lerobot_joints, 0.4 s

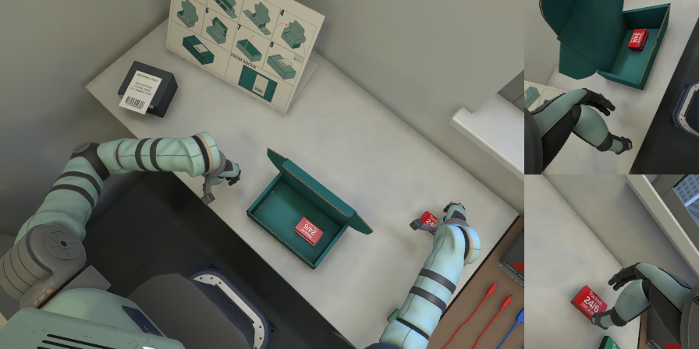R joints 60 25 -20 42 48 -63 27, 706 -257 59, 0 -1 -100, 100 3 0, 54, tips 12 6 104, 18 73 105, 3 73 105. L joints 33 43 -24 126 106 -140 88, 380 198 128, -39 14 -91, -85 31 42, 54, tips 13 -6 105, 18 -73 106, 3 -73 105. Torso joints 255. Base. Camera 262 -49 1058, 21 19 -96, 69 -73 1
{"right_j1.pos": 60.1, "right_j2.pos": 24.8, "right_j3.pos": -19.8, "right_j4.pos": 42.1, "right_j5.pos": 47.9, "right_j6.pos": -62.9, "right_j7.pos": 26.7, "right_grip.pos": 67, "right_thumb_x.pos": 12.5, "right_thumb_y.pos": 6.1, "right_thumb_z.pos": 104.3, "right_index_x.pos": 17.6, "right_index_y.pos": 72.8, "right_index_z.pos": 105.3, "right_middle_x.pos": 3.2, "right_middle_y.pos": 72.6, "right_middle_z.pos": 105.2, "left_j1.pos": 33.4, "left_j2.pos": 43.0, "left_j3.pos": -23.7, "left_j4.pos": 125.6, "left_j5.pos": 105.8, "left_j6.pos": -140.1, "left_j7.pos": 88.3, "left_grip.pos": 67, "left_thumb_x.pos": 12.5, "left_thumb_y.pos": -6.2, "left_thumb_z.pos": 104.6, "left_index_x.pos": 17.8, "left_index_y.pos": -72.7, "left_index_z.pos": 105.7, "left_middle_x.pos": 3.3, "left_middle_y.pos": -72.7, "left_middle_z.pos": 105.4, "t1.pos": 255.5, "forward.pos": 0.0, "left.pos": 0.0, "turn_left.pos": 0.0}

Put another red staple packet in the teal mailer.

{"right_j1.pos": 61.1, "right_j2.pos": 21.8, "right_j3.pos": -21.2, "right_j4.pos": 31.9, "right_j5.pos": 45.8, "right_j6.pos": -52.9, "right_j7.pos": 21.6, "right_grip.pos": 68, "right_thumb_x.pos": 12.6, "right_thumb_y.pos": 5.7, "right_thumb_z.pos": 104.7, "right_index_x.pos": 17.6, "right_index_y.pos": 73.3, "right_index_z.pos": 104.8, "right_middle_x.pos": 3.3, "right_middle_y.pos": 73.3, "right_middle_z.pos": 104.9, "left_j1.pos": 33.4, "left_j2.pos": 43.0, "left_j3.pos": -23.7, "left_j4.pos": 125.7, "left_j5.pos": 105.8, "left_j6.pos": -140.1, "left_j7.pos": 88.3, "left_grip.pos": 67, "left_thumb_x.pos": 12.6, "left_thumb_y.pos": -6.4, "left_thumb_z.pos": 104.6, "left_index_x.pos": 17.8, "left_index_y.pos": -72.4, "left_index_z.pos": 105.7, "left_middle_x.pos": 3.3, "left_middle_y.pos": -72.3, "left_middle_z.pos": 105.4, "t1.pos": 255.4, "forward.pos": 0.1, "left.pos": 0.0, "turn_left.pos": 0.0}
